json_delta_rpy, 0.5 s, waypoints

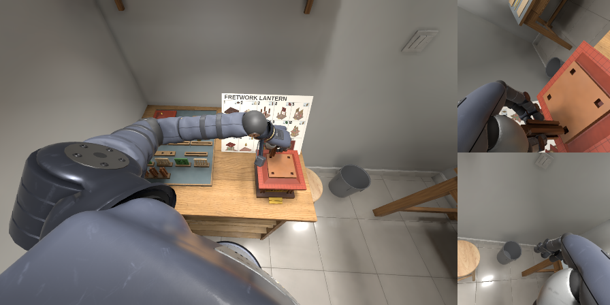R 530 -290 531, 0 0 -100, 100 0 0, 96, tips 15 -12 123, 21 106 124, 4 106 125, -13 107 122, -28 104 102. L 521 117 231, 28 19 -94, -56 83 0, 14, tips 15 -32 124, 24 -62 125, 6 -61 125, -10 -43 56, -22 -42 51. Base. Head 35 56. Camera 108 41 767, 46 32 -83, 58 -82 0

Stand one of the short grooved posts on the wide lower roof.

{"right": {"position": {"x": 0.3, "y": 0.3, "z": 0.7}, "thumb": {"thumb_x": 0.0, "thumb_y": 0.1, "thumb_z": 0.0}}, "left": {"position": {"x": 2.3, "y": -0.4, "z": -18.2}, "rotation": {"roll": 1.2, "pitch": -0.1, "yaw": -2.1}, "grip": 0.00, "thumb": {"thumb_x": 1.0, "thumb_y": -13.1, "thumb_z": -4.0}, "index": {"index_x": -0.9, "index_y": 6.0, "index_z": -1.9}, "middle": {"middle_x": 0.1, "middle_y": 7.9, "middle_z": -3.1}, "ring": {"ring_x": -0.2, "ring_y": -0.2, "ring_z": -0.1}, "little": {"little_x": 0.5, "little_y": 0.4, "little_z": 0.6}}, "base": {"forward": 0.1, "left": 0.0, "turn_left": 0.0}, "head": {"pan": -0.2, "tilt": 0.0}}
